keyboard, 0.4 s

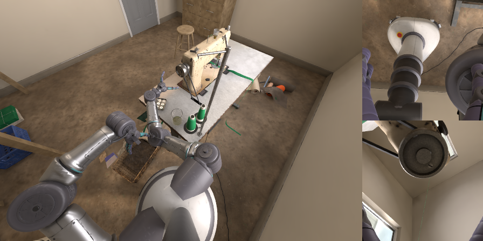R -61 498 556, 61 1 80, -71 -45 55, 83, tips 0 -59 91, 8 58 92, -8 58 91. L -179 490 169, 0 100 0, 68 0 73, 83, tips 0 50 96, 8 -49 97, -8 -49 97. Camera 707, 0 87 50, 100 0 0

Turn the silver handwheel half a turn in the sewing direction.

esc
